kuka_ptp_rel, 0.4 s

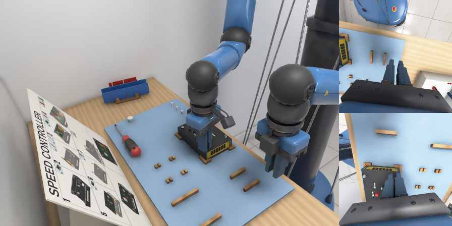R joints -32 13 90 0 -102 108, 446 17 57, 0 0 -100, 97 26 0, 8. L joints -1 -5 118 0 -113 0, 391 213 95, 0 0 -100, 1 100 0, 12. Torso joints 730. Camera 774 460 566, -37 -73 -57, -85 52 -10

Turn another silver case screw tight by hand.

R: PTP_REL {A1 -0.02, A2 0.00, A3 0.01, A4 0.01, A5 0.01, A6 14.65}
R: GRIP(4.9)
